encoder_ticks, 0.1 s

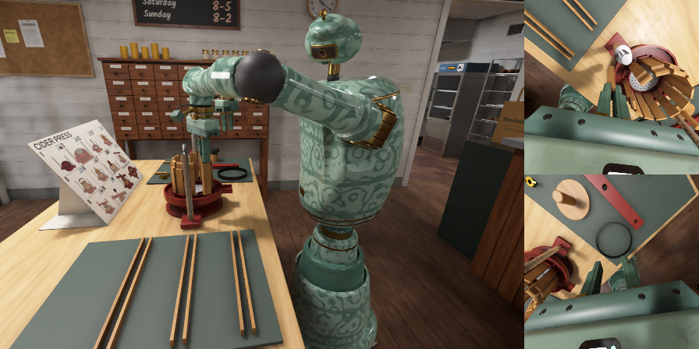R joints 137 64 -116 117 -107 110 -130, 420 -309 230, 0 1 -100, -59 -81 -1, 34. L joints 120 22 -103 94 -102 102 -109, 491 78 211, 0 1 -100, 56 -83 -1, 6. Torso joints 298. Base. Camera 417 831 442, -13 -93 -36, -99 13 2
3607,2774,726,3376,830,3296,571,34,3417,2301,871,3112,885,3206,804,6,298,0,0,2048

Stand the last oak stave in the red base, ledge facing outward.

3607,2775,726,3376,831,3295,571,34,3399,2232,872,3032,888,3197,773,0,298,0,0,2048
